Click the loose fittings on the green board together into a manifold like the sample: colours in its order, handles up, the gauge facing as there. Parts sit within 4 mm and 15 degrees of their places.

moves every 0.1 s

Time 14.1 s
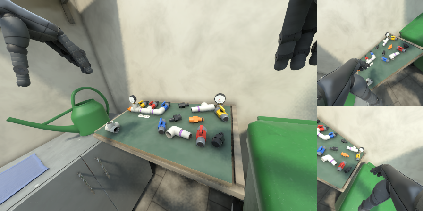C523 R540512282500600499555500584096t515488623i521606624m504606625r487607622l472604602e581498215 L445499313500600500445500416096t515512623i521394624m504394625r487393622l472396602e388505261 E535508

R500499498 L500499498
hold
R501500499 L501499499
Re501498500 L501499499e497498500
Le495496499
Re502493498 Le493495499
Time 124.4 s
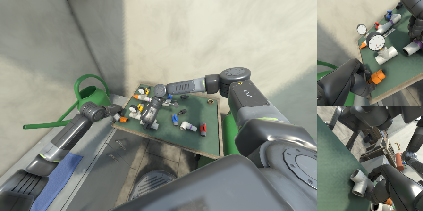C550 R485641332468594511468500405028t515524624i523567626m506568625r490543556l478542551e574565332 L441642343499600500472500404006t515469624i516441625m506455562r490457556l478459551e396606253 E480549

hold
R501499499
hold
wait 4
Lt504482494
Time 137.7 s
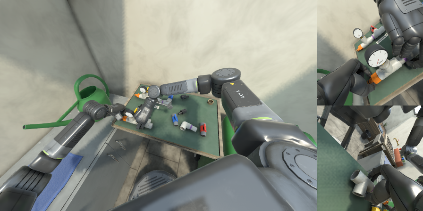C550 R476642333468594514462501408033t515522624i524569625m506570625r490543556l478542551e567567334 L445642345500600500464500407006t515469624i516441626m506455562r490457556l478459551e397605255 E480549

Ri500508500m500508500r500498504l501498503
Rr500496505l501497504
Rr500498506l501499505
Rr500500504
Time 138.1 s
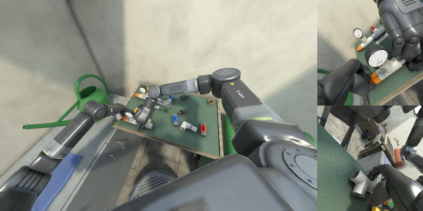C550 R476642333468594514462501408046t515517624i524577625m506577625r490540561l479539555e567567334 L445642345500600500464500407006t515469624i516441626m506455562r490457556l478459551e397605255 E480549

Ri499501500r500501503l500500502
R500498499r500500502l500500502
R500495498r500500502
R500490498r500500502l500500502
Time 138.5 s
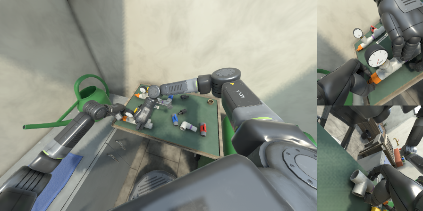C550 R476642333468594514462501408047t515516624i523578625m506578625r490540565l479539558e567566334 L445642345500600500464500407006t515469624i516441626m506455562r490457556l478459551e397605255 E480549

R500482498
R500477498
R500480499
R501486499
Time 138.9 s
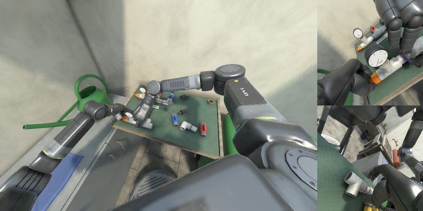C550 R476634333468594514462501408047t515516624i523578625m506578625r490541566l478539560e568563334 L445642345500600500464500407006t515469624i516441626m506455562r490457556l478459551e397605255 E480549

R501493499
R500496499
hold
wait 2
Rt500499500i500502500m500499500
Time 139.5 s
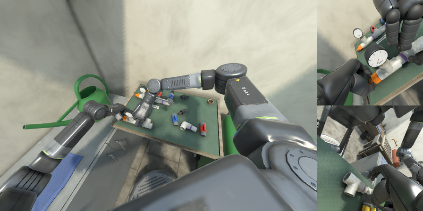C550 R476632333468594514462501408047t515516624i523578625m506578625r490541566l478539560e569562334 L445642345500600500464500407006t515469624i516441626m506455562r490457556l478459551e397605255 E480549

Rt500492501i498509501m499488495
Rt500482501i495519501m499472477
Rt500476499i494523499m500469458
Rt500480497i497517497m499482459
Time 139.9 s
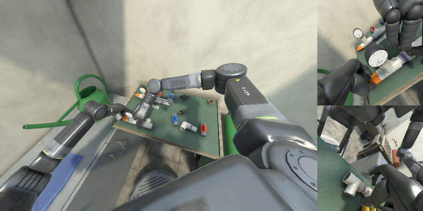C550 R476632333468594514462501408059t515499625i520597626m505549600r490541566l478539560e569562334 L445642345500600500464500407006t515469624i516441626m506455562r490457556l478459551e397605255 E480549

Ri498509497m501494479
Ri497503499m501498493
Rm501500496
Ri498500500
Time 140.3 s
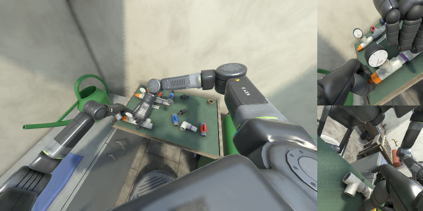C550 R476632333468594514462501408072t515488623i516606624m506543577r490541566l478539560e569562334 L445642345500600500464500407006t515469624i516441626m506455562r490457556l478459551e397605255 E480549

hold
hold
R500494499
R501489499499499500500t500509502i500497501e499492501
R506483499499497499500t500514502i500492502
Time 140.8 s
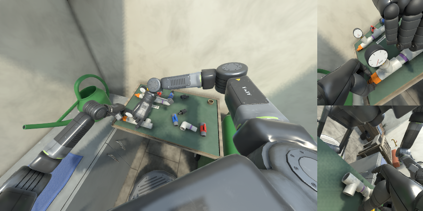C550 R476630333468594513462500407070t515489623i515605624m507544575r490541566l478539560e569561334 L445642345500600500464500407006t515469624i516441626m506455562r490457556l478459551e397605255 E480549

R514482498499493497500t500516501i500489501
R527485497499487495500t500512500i500487500
R538492495498481494500t500510500i500489500
R546497495498477492500i500495500e512494497
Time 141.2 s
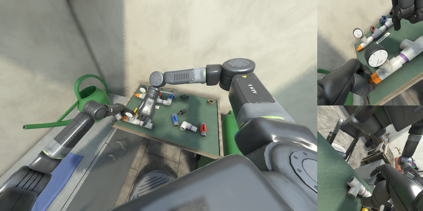C550 R487625332472596506479500402044t515507624i515589625m507544575r490541566l478539560e573557334 L445642345500600500464500407006t515469624i516441626m506455562r490457556l478459551e397605255 E480549

R550499494499475491500i500494500e509491498
R551500493500474490500t500503500i500498500
R551501492500474490500t500507499i500494500m500500498r500500498l501500499
R552500492501474490500t500499500i500498500m499500500r499500500l501500500
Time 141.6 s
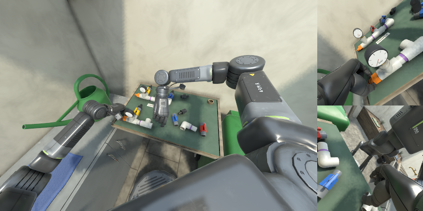C550 R507625329483599498514500401036t515513624i515584625m507544574r490541566l479539559e577554332 L445641344500600500464500407006t515469624i516441626m506455562r490457556l478459551e397605255 E480549

R551500493502475491500t500504500i500492500m500500499r500500499l500500499e514491495
R549500493503475491500t500496500i500501500m500500501r500500501l500500501e513491495
R545501493503477491500i500502500e513492495
R535501494503482493500e512496495
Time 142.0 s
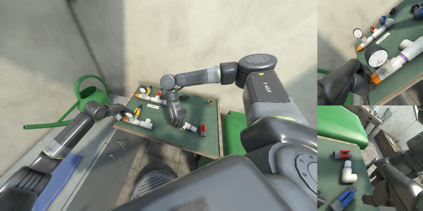C550 R528626326496600498547500412036t515512624i515582625m506544574r490540566l479539560e583552330 L445642345500600500464500407006t515469624i516441626m506455562r490457556l478459551e397605255 E480549

R523500495502488496500t500499500e507497497
R511499497501494498500
hold
hold
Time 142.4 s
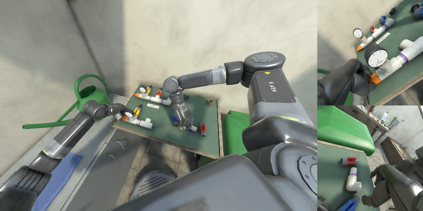C550 R534625325500600499557500418038t515511624i515583625m506544574r490540566l479539560e586550329 L445641345500600500464500407006t515469624i516441626m506455562r490457556l478459551e397605255 E480549

hold
hold
R503502500
R505506502
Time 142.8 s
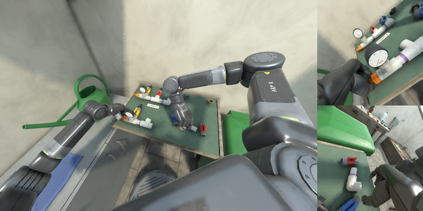C550 R535626326500600499557500418038t515511624i515583625m506544574r490540566l479539560e586550329 L445641345500600500464500407006t515469624i516441626m506455562r490457556l478459551e397605255 E480549

R509511504
R511515506
R510519505501500500500
R507521504
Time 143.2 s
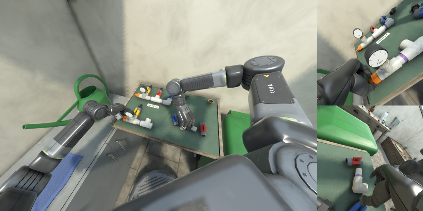C550 R538632328500600500556500417038t515511624i515583625m506544574r490540566l479539560e587553328 L445641345500600500464500407006t515469624i516441626m506455562r490457556l478459551e397605255 E480549

R504520501
R501518500
R500512499
R500507499
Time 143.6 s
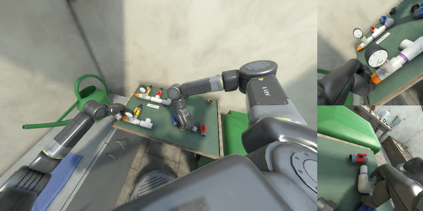C550 R540640329500600500557500417038t515511624i515583625m506544574r490540566l479539560e587557328 L445641345500600500464500407006t515469624i516441626m506455562r490457556l478459551e397605255 E480549

hold
hold
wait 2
Rt500503500i500497500
Rt500505500i500495500
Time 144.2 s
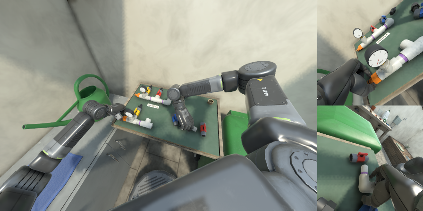C550 R540641329500600500557500418036t515512624i515581625m506544574r490540566l479539560e587558329 L445641345500600500464500407006t515469624i516441626m506455562r490457556l478459551e397605255 E480549

Rt500505500i500495500
Rt500504500i500495500
Rt500504500i500495500
Ri500495500
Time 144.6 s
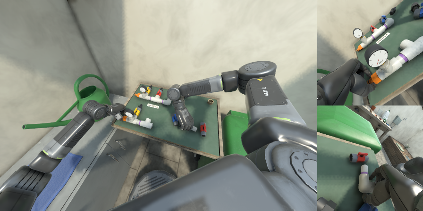C550 R540641329500600500557500418027t515517624i515575625m506544574r490540566l479539560e587557329 L445641345500600500464500407006t515469624i516441626m506455562r490457556l478459551e397605255 E480549

Rt500504500i500495500
Rt500504500i500495500
Rt500504500i500495500
Rt500504500i500495500
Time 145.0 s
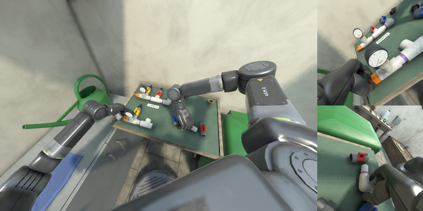C550 R540641329500600500557500418022t515520625i515570626m506544574r490540566l479539560e587557329 L445641345500600500464500407006t515469624i516441626m506455562r490457556l478459551e397605255 E480549

Rt500505499i500495499m500500499r500500499l500500499
Rt501512498i501489497m500500497r500500497l500500497
Rt501517496i502484495l501500497
Rm500500497r500500497
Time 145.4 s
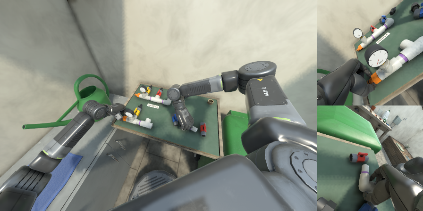C550 R540641329500600500557500418019t515522624i515568625m506544572r490540563l479539557e587557329 L445641345500600500464500407006t515469624i516441626m506455562r490457556l478459551e397605255 E480549

Rt501518496i502484496m500500497r500500497l501501497
Rm500500497
Rm500500497r500500497l500500498
Rt501512497i502488497m500500497r500500497l500500498
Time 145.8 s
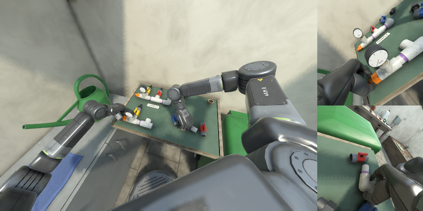C550 R540641329500600500557500418019t515522624i515568625m507544568r490540560l479540554e587557329 L445641345500600500464500407006t515469624i516441626m506455562r490457556l478459551e397605255 E480549

R499496499t500507499i501492499m500500497l500500498
R499492498m500500497r500501498l500501498e498493501
R498485498500504500500i501492498m500500497e503490499
R496479499500510500500m500501498l500501499
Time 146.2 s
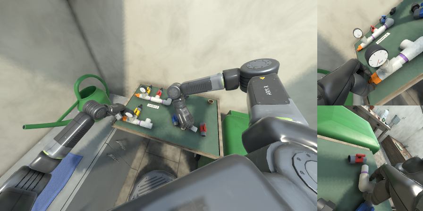C550 R539637329500600500553500415020t515521625i515568625m507544564r490541558l479541552e587555328 L445641345500600500464500407006t515469624i516441626m506455562r490457556l478459551e397605255 E480549

R495478498500517499500t500509498r499501499l500501499
R492481498500524499500 L500499499
R490486498500529500500t500510498r500501499
R489489498500532501500t500511498i501490498r500501499
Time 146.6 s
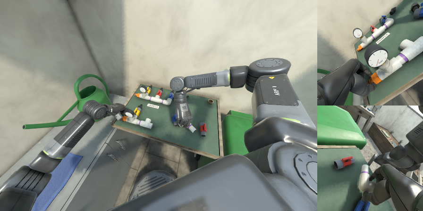C550 R536630328500600500520500402020t515522624i515569625m507545563r490542557l478542551e591554326 L445641345500600500464500407006t515469624i516441626m506455562r490457556l478459551e397605255 E480549

R490491497500532500500t500513497i501488497e514497492
R489491497500532500500t501514497i502486497e513496492
R489492498500532500500t501516497i503484496e516496490
R489493498501532500500t501517496i503483495m500500499
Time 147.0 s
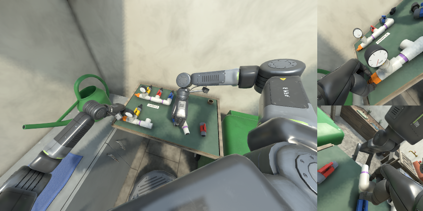C550 R531627328501600500475500403019t515523624i515568625m507545563r490543556l478542551e597552323 L445641345500600500464500407006t515469624i516441626m506455562r490457556l478459551e397605255 E480549

R489494497501532500500
R488496497500533501500
R489498497500533501500
R489500498500532500500
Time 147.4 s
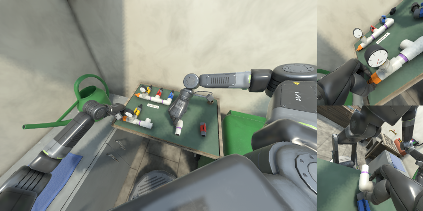C550 R527626327501600500434500425019t515523624i515568625m507545562r490543556l478542551e604553317 L445641345500600500464500407006t515469624i516441626m506455562r490457556l478459551e397605255 E480549

R489501498500532500500e514497488
R489502497500532500500
R489502497501532500500
R489502497501532500500
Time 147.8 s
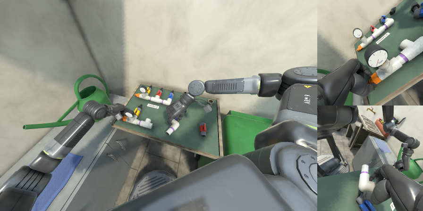C550 R522628327501600500407501462019t515523624i515568625m507545562r490543556l478542551e609553313 L445642345500600500464500407006t515469624i516441626m506455562r490457556l478459551e397605255 E480549

R489502498501533500500
R489502497500533500500
R489502497500532500500
R489502497500531500500e503510496
